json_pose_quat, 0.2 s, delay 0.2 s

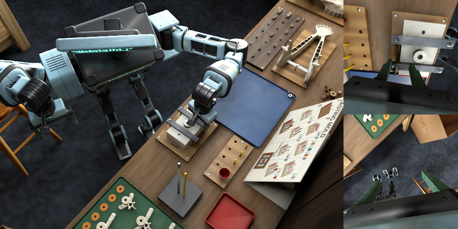R 381 -322 279, 0 0 -100, 0 -100 0, 110. L 519 186 114, -1 1 -100, -96 -28 0, 46. Base. Camera 1021 -187 1201, -47 22 -85, 45 89 -1
{"right": {"position": [0.381, -0.322, 0.279], "rotation": [0.001, 1.000, 0.000, 0.000], "gripper": 0.110}, "left": {"position": [0.519, 0.186, 0.114], "rotation": [0.001, -0.800, 0.601, 0.004], "gripper": 0.046}, "base": [0.000, 0.000, 0.000]}

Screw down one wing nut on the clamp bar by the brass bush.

{"right": {"position": [0.380, -0.323, 0.279]}, "left": {"position": [0.481, 0.209, 0.114], "rotation": [0.002, -0.799, 0.601, 0.002]}}
